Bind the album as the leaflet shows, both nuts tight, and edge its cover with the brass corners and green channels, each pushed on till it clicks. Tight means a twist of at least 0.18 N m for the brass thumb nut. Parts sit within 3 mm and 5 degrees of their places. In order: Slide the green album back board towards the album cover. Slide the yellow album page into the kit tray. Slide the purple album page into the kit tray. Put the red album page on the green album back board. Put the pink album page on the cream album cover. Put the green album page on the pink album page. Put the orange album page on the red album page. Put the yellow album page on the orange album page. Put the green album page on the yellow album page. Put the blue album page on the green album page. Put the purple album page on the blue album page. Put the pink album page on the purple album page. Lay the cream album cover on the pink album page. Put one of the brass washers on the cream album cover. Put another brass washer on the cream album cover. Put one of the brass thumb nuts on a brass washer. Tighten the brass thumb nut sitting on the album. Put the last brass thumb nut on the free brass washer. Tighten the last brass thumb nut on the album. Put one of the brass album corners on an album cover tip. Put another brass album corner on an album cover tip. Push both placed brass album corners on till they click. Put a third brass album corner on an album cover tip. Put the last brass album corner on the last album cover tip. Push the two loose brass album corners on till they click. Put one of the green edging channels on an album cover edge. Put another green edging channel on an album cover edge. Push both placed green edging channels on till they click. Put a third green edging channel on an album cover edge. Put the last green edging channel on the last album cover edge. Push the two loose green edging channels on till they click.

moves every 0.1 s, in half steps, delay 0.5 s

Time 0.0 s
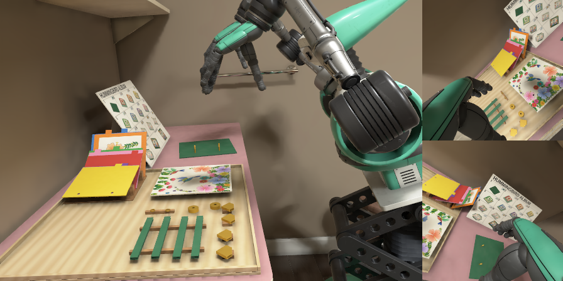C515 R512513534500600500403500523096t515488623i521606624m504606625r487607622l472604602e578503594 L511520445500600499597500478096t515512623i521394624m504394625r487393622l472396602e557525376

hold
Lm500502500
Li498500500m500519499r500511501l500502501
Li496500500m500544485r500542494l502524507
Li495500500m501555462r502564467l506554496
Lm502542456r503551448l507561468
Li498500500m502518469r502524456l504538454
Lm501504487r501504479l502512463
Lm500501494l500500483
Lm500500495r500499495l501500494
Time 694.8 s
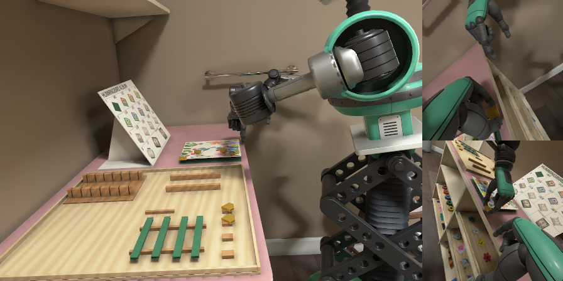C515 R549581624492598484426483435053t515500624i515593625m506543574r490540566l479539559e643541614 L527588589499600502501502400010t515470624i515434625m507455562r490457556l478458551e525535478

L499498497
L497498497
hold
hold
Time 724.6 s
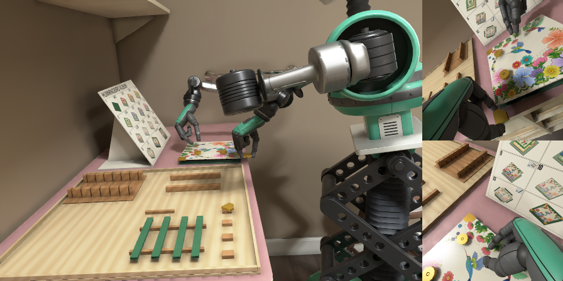C515 R480580563542581459409534475005t515532625i516561626m506544574r490540566l478539560e564545584 L523587530497600500600503506016t515482625i516447625m506455562r490457555l478458551e515525453

hold
hold
L501498496
L503494490
R500500500 L503494484
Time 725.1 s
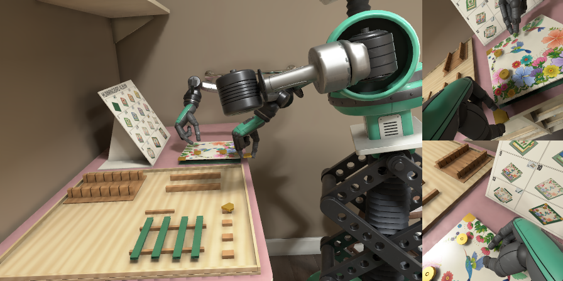C515 R479580563542581459409534475005t515532625i516561626m506544574r490540566l478539560e564544584 L523587530497600501600503506016t515482625i516447625m506455562r490457555l478458551e515525453

L500498479
L494502479500504500500
L488502484500506500500
L482502490500510500500
L482504497500512500500
L490502499500508500500
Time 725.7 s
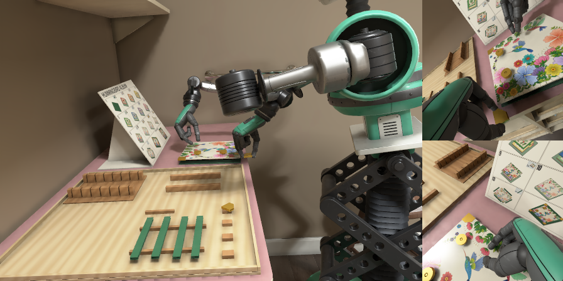C515 R479580563542581459409534475005t515532625i516561626m506544574r490540566l478539560e564544584 L523586528497600500600503506016t515482625i516446626m506455562r490457555l478458551e515525452

hold
L500498500
hold
L500500500
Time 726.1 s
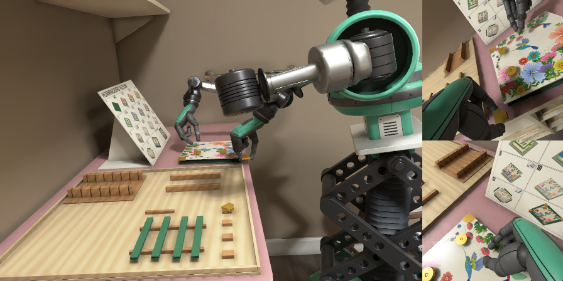C515 R479580563542581459409534475005t515532625i516561626m506544574r490540566l478539560e564544584 L520587525497600501600503501016t515482625i516446626m506455562r490457555l478458551e514524446

L499502504500504500500
L498506506500508500500
L496504507500508500500
L496502505502506501500
L496500505
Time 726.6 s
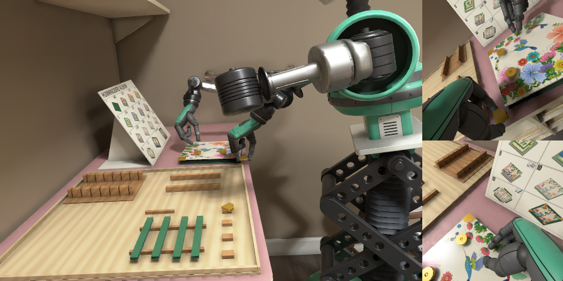C515 R479580563542581459409534475005t515532625i516561626m506544574r490540566l478539560e564544584 L519587525497600501600503498016t515482625i516446626m506455562r490457555l478458551e514523445

L497500503
L498498506
L498498506
hold
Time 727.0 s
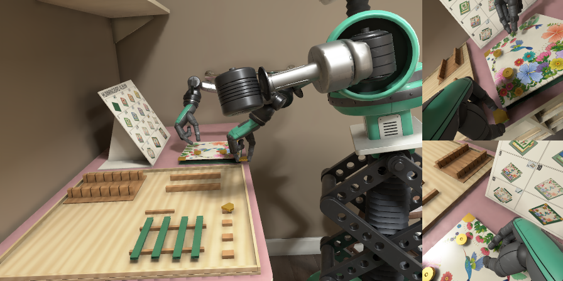C515 R479580563542581459409534475005t515532625i516561626m506544574r490540566l478539560e564544584 L518588526497600501600503493016t515482625i516446626m506455562r490457555l478458551e514523445

hold
hold
L497500501
L494500505
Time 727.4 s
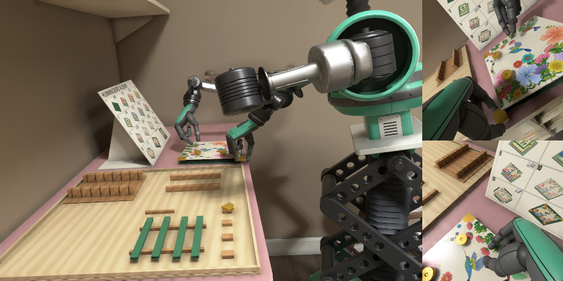C515 R479580563542581459409534475005t515532625i516561626m506544574r490540566l478539560e564544584 L518588527497600501600503493016t515482625i516446626m506455562r490457555l478458551e514523445

L493500508
L495500509e499492510
Le498492508
hold
L500500500
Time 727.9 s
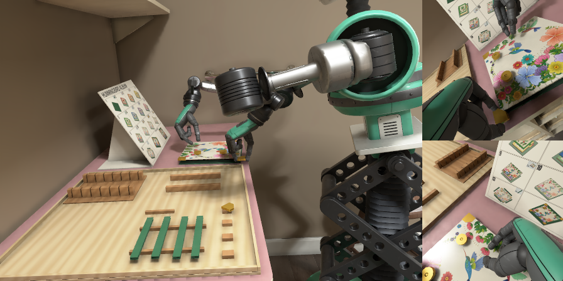C515 R479580563542581459409534475005t515532625i516561626m506544574r490540566l478539560e564544584 L517588528497600501600503493016t515482625i516446626m506455562r490457555l478458551e514523445

Lt505470492i505524489
hold
hold
hold
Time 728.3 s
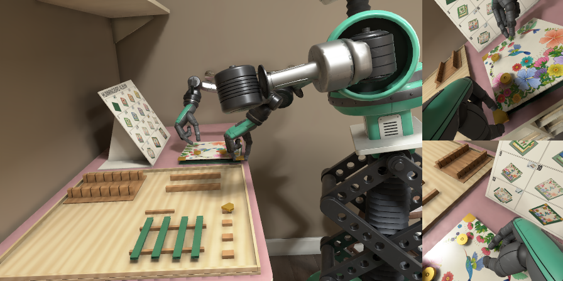C515 R479580563542581459409534475005t515532625i516561626m506544574r490540566l478539560e564544584 L516588529497600501600504493016t514482625i516446626m506455562r490457555l478458551e514522447

L498498499
hold
hold
hold
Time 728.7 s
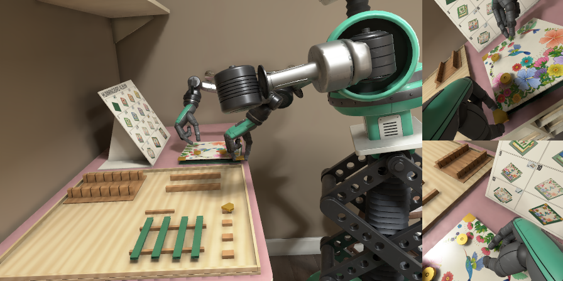C515 R479580563542581459409534475005t515532625i516561626m506544574r490540566l478539560e564545584 L516588529497600501600503493016t514482625i516446626m506455562r490457555l478458551e514522447

Lt503477495i504519492
Lt501492499i501507498
Lt500501500i500499500
Lt500501500i500499500
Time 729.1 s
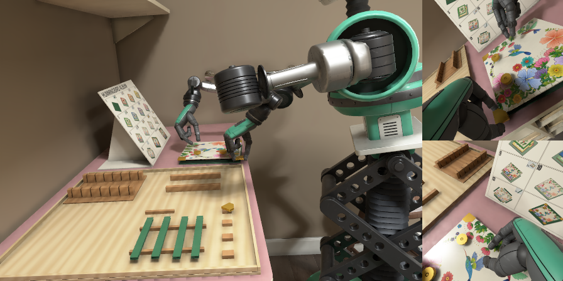C515 R479580563542581459409534475005t515532625i516561626m506544574r490540566l478539560e564545584 L516588529497600501600503493016t515481625i516446626m506455562r490457555l478458551e514522446

Lt500502500i500499500
Lt500502500i500498500
Lt500504499i499493499m500500502r500501501l500501501
Lt500505499i499483498r500501502l501503503
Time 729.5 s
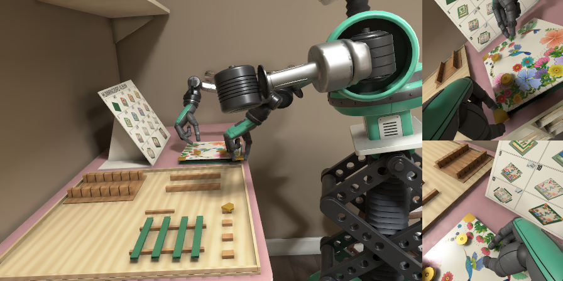C515 R479580563542581459409534475005t515532625i516561626m506544574r490540566l478539560e564545584 L516588529497600501600503493018t515483625i516445626m506455562r490457555l478458551e514522446

Lt500501500i499485499m500501507r500501505l500502505
Lt500497500i500491500m500503506r500501504
Lt500495500m500501508r500502506l500500502
Lt500494500m500500505r500501505l501500502
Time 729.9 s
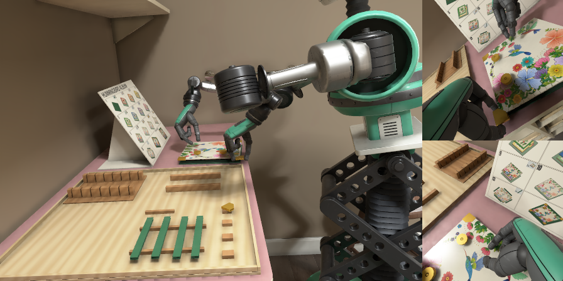C515 R479580563542581459409534475005t515532625i516561626m506544574r490540566l478539560e564545584 L516588529497600501600503493022t515485625i516442626m506455563r490457556l478459551e514522446

Lt500494500m500499504r500501505
Lr500500502
Lr500500501l500500502
Lr500500501
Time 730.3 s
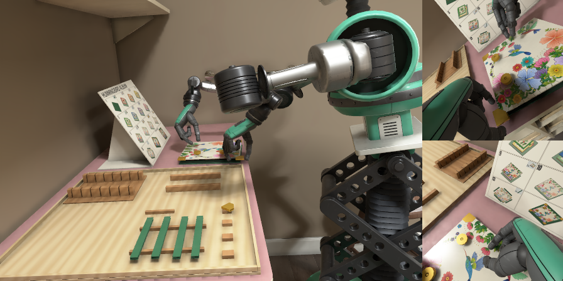C515 R479580563542581459409534475005t515532625i516561626m506544574r490540566l478539560e564545584 L516588529497600501600503493027t515485624i515428625m506457570r490459561l478461556e514522446

Ll500500502
L500486500t500504500i500496500
L501460498t500503500
L498454487500508494500
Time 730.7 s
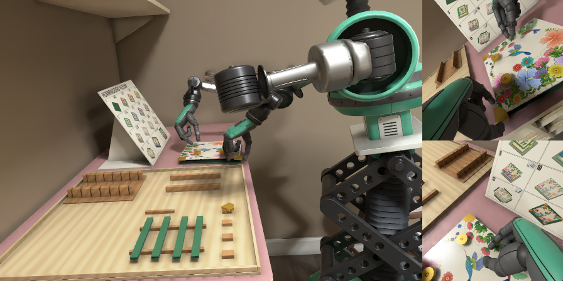C515 R479580563542581459409534475005t515532625i516561626m506544574r490540566l478539560e564545584 L516588529497600501600503493022t515480624i515428625m506456574r490460565l479461558e514522446

L492470464503518484500
L487486448505526477500
L484492443506530475500
L485494441507530477500e532482391
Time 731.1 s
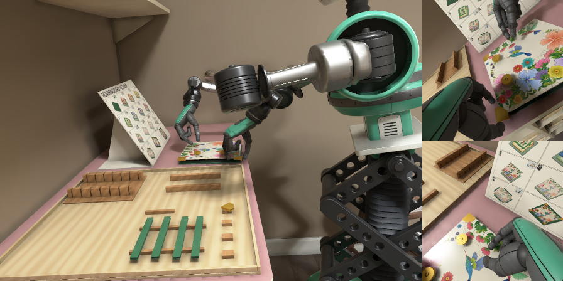C515 R479580563542581459409534475005t515532625i516561626m506544574r490540566l478539560e564545584 L516584529497600501600503493026t515482624i515425625m506456574r490460566l479461559e514521446

L486494439511530478500e542480392
L485494434513530479500
L482494429514530481500
L482492425517530486500
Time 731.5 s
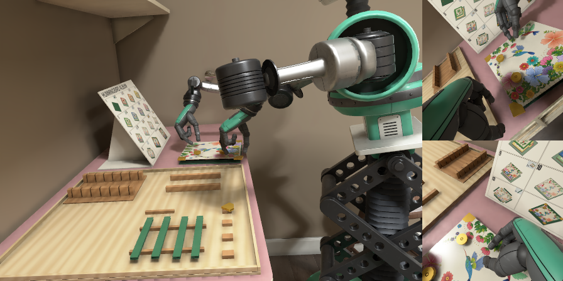C515 R479580563542581459409534475005t515532625i516561626m506544574r490540566l478539560e564545584 L514580521509600503597491479027t515482624i515424625m506456574r490460566l479461559e515518433

L480494418520530490500
L480496410523530493500
L479498399523528499500
L477498392521524507500
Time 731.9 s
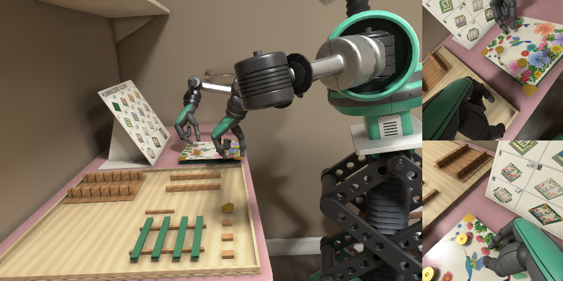C515 R479580563542581459409534475005t515532625i516561626m506544574r490540566l478539560e564545584 L511579505528596506586478454027t515482624i515424625m506456574r490460566l479461559e527514405

L478502390519520514500
L481504393512516521500
L481506393504512526500
L482508396495510528500
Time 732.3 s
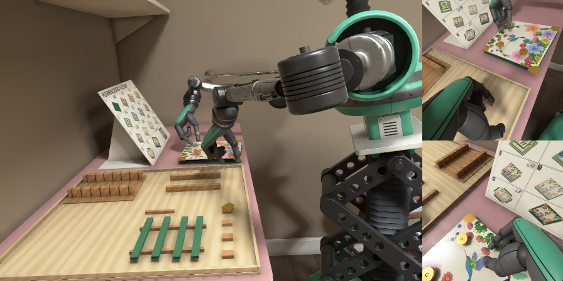C515 R479580563542581459409534475005t515532625i516561626m506544574r490540566l478539560e564545584 L507578486535593514573483433027t515482624i515424625m506456574r490460566l479461559e545513387

L485512401488508532500e566492483
L486512410482506532500e561496488
L487510421476506530500
L491508443479504521500
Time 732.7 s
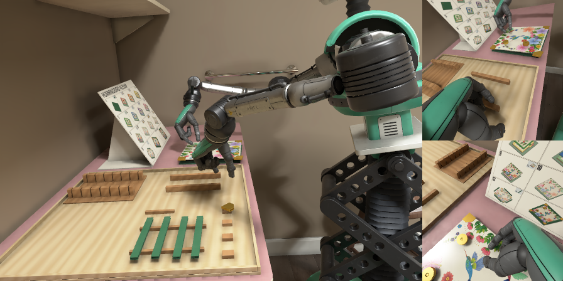C515 R479580563542581459409534475005t515532625i516561626m506544574r490540566l478539560e564545584 L502579463524595520565499424027t515482624i515424625m506456574r490460566l479461559e564510378

L496504474491502510500
hold
L500500500
hold
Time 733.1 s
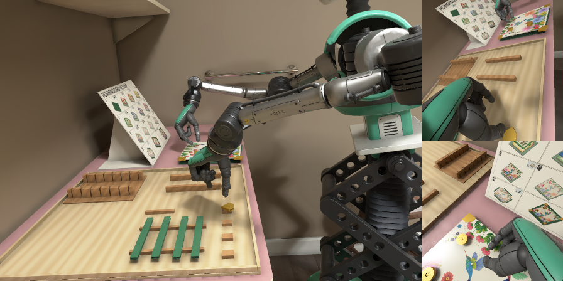C515 R479579563542581459409534475005t515532625i516561626m506544574r490540566l478539560e564544584 L497581443502600507561505421027t515482624i515424625m506456574r490460566l479461559e576508375

L515508498
L541520496
L547530496500498500500
L528532498
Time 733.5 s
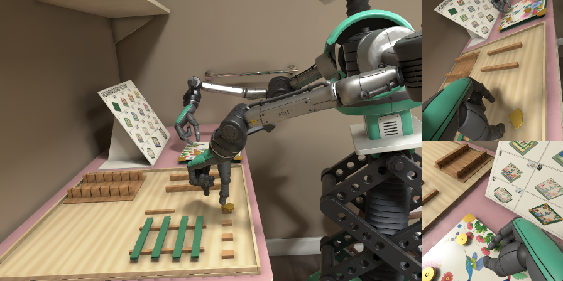C515 R479580563542581459409534475005t515532625i516561626m506544574r490540566l478539560e564544584 L496582439498600503560504420027t515482624i515424625m506456574r490460566l479461559e578508374

L508528500
L500520500
L498510499
hold
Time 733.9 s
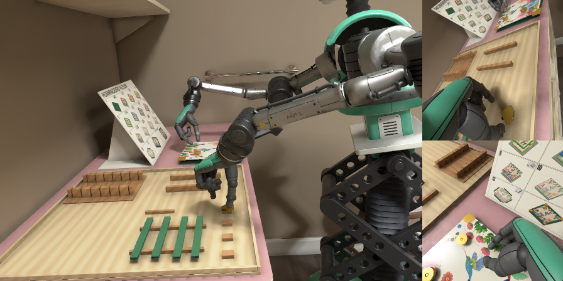C515 R479580563542581459409534475005t515532625i516561626m506544574r490540566l478539560e564544584 L503586438498600503560504420027t515482624i515424625m506456574r490460566l479461559e583507374

hold
Lt499500501
hold
L503504499499504502500
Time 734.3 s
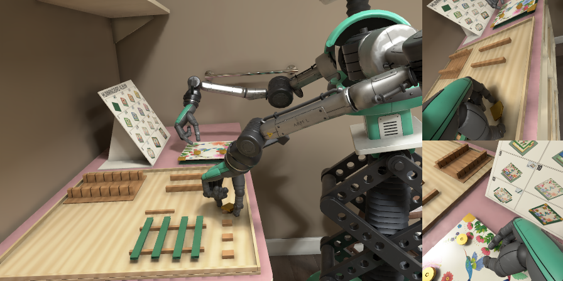C515 R479580563542581459409534475005t515532625i516561626m506544574r490540566l478539560e564544584 L504589439498600503560504420028t516483624i515424625m506456574r490460566l479461559e582507374

L503502499499510502500t498500500
L503500499502510501500
hold
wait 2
L497498501
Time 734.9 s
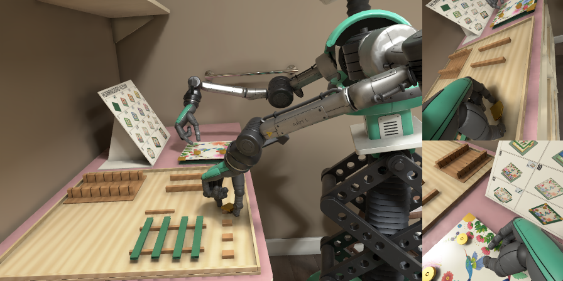C515 R479580563542581459409534475005t515532625i516561626m506544574r490540566l478539560e564544584 L504589438498600502560503420027t516482625i515424625m506456574r490460566l479461559e582507374

Lt499502500
L497498501
Lt501500500
hold
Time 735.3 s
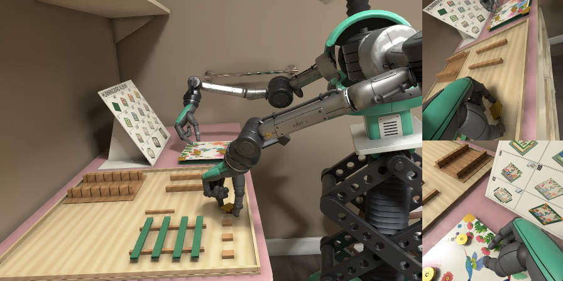C515 R479580563542581459409534475005t515532625i516561626m506544574r490540566l478539560e564544584 L504589438498600503556504417026t515481624i515424625m506456574r490460566l479461559e582507374

hold
Lt500495500i499505500
hold
Lt500495500i500505500
Lt500495500i500505500
Lt500496500i500505500
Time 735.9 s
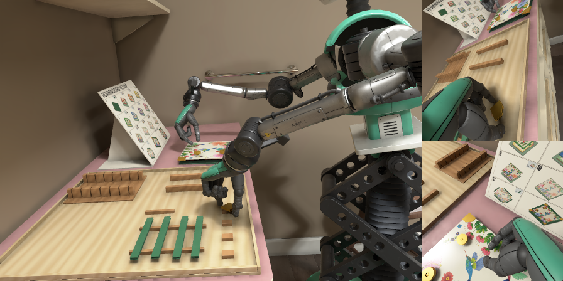C515 R479580563542581459409534475005t515532625i516561626m506544574r490540566l478539560e564544584 L504589439498600503556504417027t515483625i515424625m506456574r490460566l479461559e581507374

Lt500495500i500505500
Lt500495500i500505500
Lt500495500i500505500
Lt500495499i500505499
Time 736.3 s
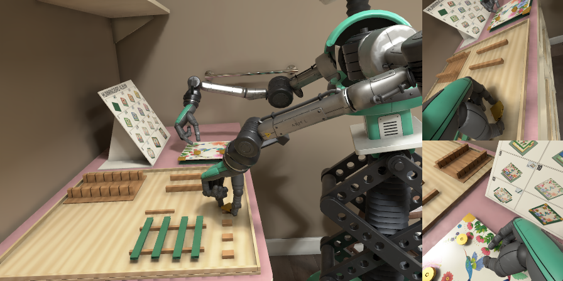C515 R479580563542581459409534475005t515532625i516561626m506544574r490540566l478539560e564544584 L504589439498600503556504417019t515477625i515429625m506456574r490460566l479461559e581507374

Lt501486496i502514496m500500498r500500497l500500498
Lt502477492i504523491m500500497l501500497
Lt502475491i504525490m500500497r500500497
Lt503474491i505526490m500500497r500500497l501499497
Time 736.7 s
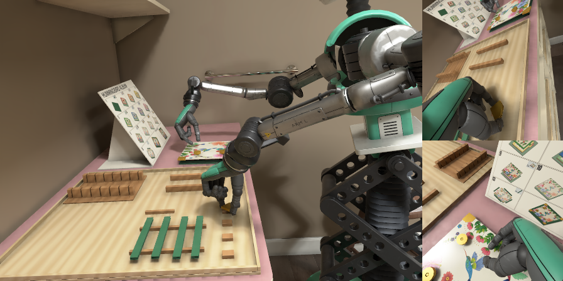C515 R479580563542581459409534475005t515532625i516561626m506544574r490540566l478539560e564544584 L504589439498600503556504417013t515473625i515433626m506456574r490460566l479461559e581507374

Lm500500497r500500497
Lm500500497r500500497l500500498
Lm500500497r500500497l500500498
Lt507474491m500500497l500500498
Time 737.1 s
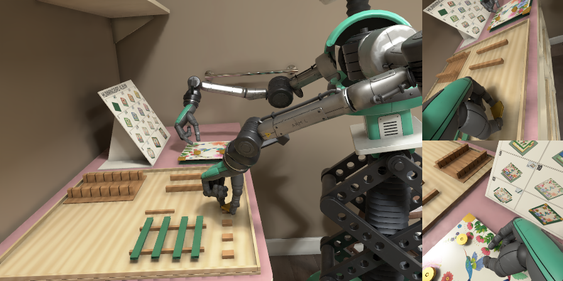C515 R479580563542581459409534475005t515532625i516561626m506544574r490540566l478539560e564544584 L504589439498600503556504417011t515471624i515436625m506456572r490460564l479461557e581507374

L500488500t509474491m500500497r500499497l500499498
L502470501
L502444501t511474491m500500497l500499498
L502420501i497525489m500499498r499499499e532500499
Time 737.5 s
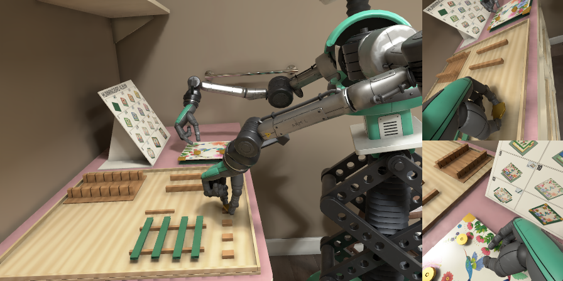C515 R479580563542581459409534475005t515532625i516561626m506544574r490540566l478539560e564544584 L504589439498600503556504417009t512471624i523437626m506456568r490460561l479460554e581507374

L502406501t511474490m500499498l500499499e529502501
L503404499i494526488r499499499e525504501
L501426498t512475490i488525488r500499499
L500464500
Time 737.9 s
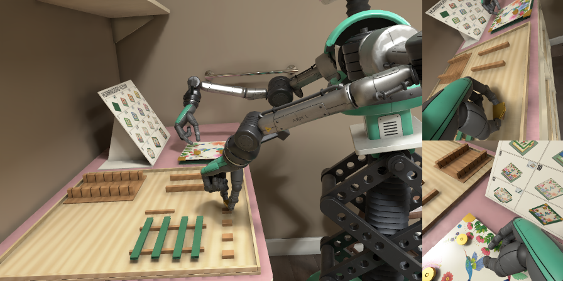C515 R479580563542581459409534475005t515532625i516561626m506544574r490540566l478539560e564544584 L504585439498600503556504417009t512471624i523437626m506456565r491459557l479459552e583507374

Lt510473490i501523491r500499499
Lt500474490i504521492
Lt496475491
R500484500 Lt493476492i504522492
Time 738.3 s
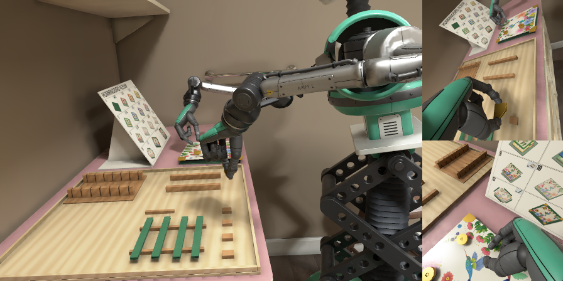C515 R479580563542581459409534475005t515532625i516561626m506544574r490540566l478539560e564545584 L504564438498600503556504417011t517472624i518436625m506455563r490458556l478458551e590507374

R500456500
R500434500 Lt494476492i504524491
R502430501
R502446501
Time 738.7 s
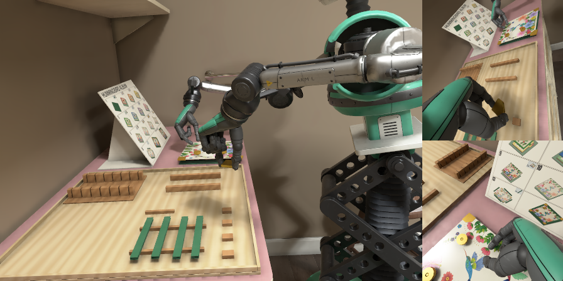C515 R479580563542581459409534475005t515532625i516561626m506544574r490540566l478539560e564545584 L504563438498600504556504417009t528470624i515436625m507455563r490457556l478458551e590507374

R500474500
Lt497475491i504525490
hold
hold
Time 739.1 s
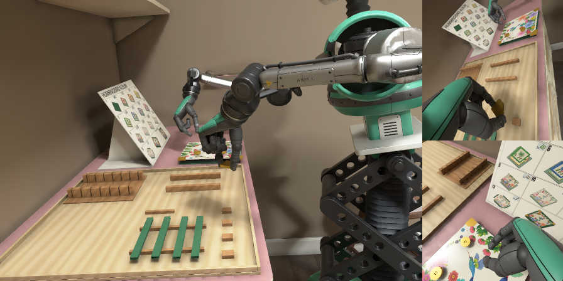C515 R479570563542581459409534475005t515532625i516561626m506544574r490540566l478539560e563542585 L504563438498600504556504417010t523470624i515435625m507455563r490457556l478458551e590507374

R502498501
B500500499
B502498490
B505494473
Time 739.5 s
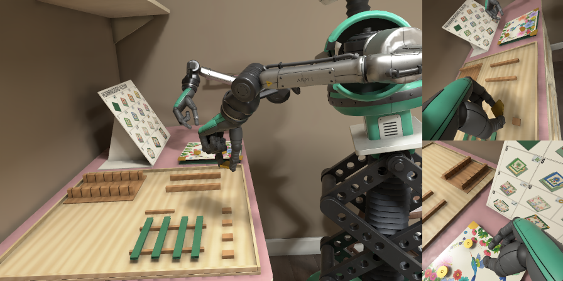C515 R479565563542581459409534475005t515532625i516561626m506544574r490540566l478539560e562540586 L504563439498600504556504417010t519471624i515435625m507455563r490457556l478458551e590507374

L499498504498502499500 B508489456
B510486444
L500498506t499475491 B511485440
B511487443
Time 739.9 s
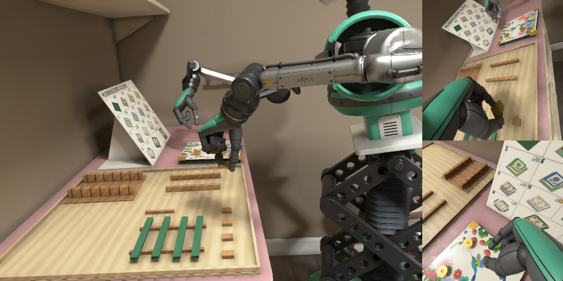C515 R480564564541581459409534476005t515532625i516561626m506544574r490540566l478539560e563540587 L503563440498600504555504417010t518471624i515435625m507455563r490457556l478458551e588507375

B509489453
B505493469
hold
hold
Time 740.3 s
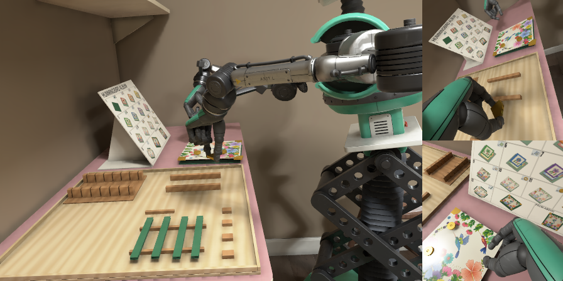C515 R490565592535581452407534490005t515532625i516561626m506544574r490540566l478539560e575540600 L494563465499600503541503409010t518471624i515435625m507455563r490457556l478458551e568507387

hold
hold
hold
hold
